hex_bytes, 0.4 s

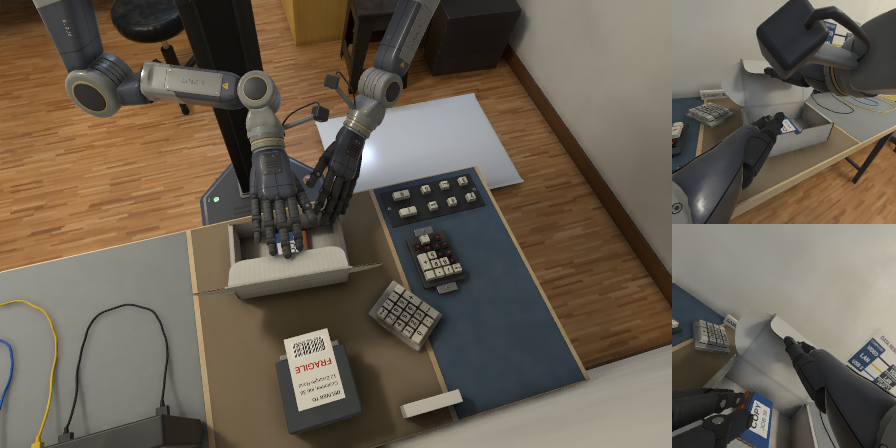R -75 655 346, 8 89 -44, 16 -45 -88, 26, tips 55 104 74, 27 138 103, 5 152 104, -17 140 103, -39 120 89. L -44 706 476, -67 73 -13, -9 10 99, 30, tips 56 -104 74, 27 -144 97, 4 -153 102, -17 -144 98, -39 -121 88. Base. Camera 768, 1 88 47, 100 -2 0

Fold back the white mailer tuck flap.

7FD7805CF800800800B9D80E8058007FF82D7D27FF7F380B80581B7DE800800800800800800800800800B0A800800800800800800800800800800800800800800800800800800
